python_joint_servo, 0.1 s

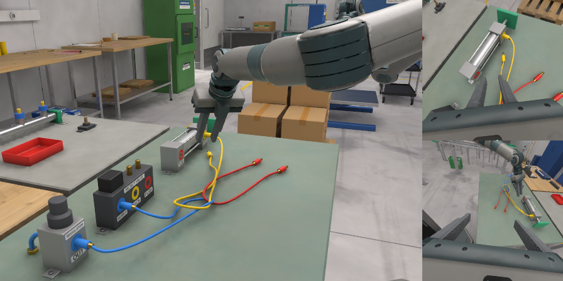R joints 38 37 -23 134 -87 85 -18, 442 -70 1148, 1 80 -60, 100 1 3, 128. L joints 64 63 -77 101 -107 52 -1, 668 362 961, 43 -27 -87, -63 -77 -7, 34. Torso joints 814. Camera 132 1232 1310, 48 -81 -33, -86 -51 0
right.servo_j([0.664, 0.643, -0.402, 2.340, -1.521, 1.485, -0.318])
right.gripper.move(0.128)
left.servo_j([1.123, 1.105, -1.350, 1.770, -1.868, 0.908, -0.021])
left.gripper.move(0.034)
torso.move(0.814)

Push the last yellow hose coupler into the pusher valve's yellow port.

left.servo_j([1.108, 0.995, -1.346, 1.693, -1.790, 0.892, -0.127])
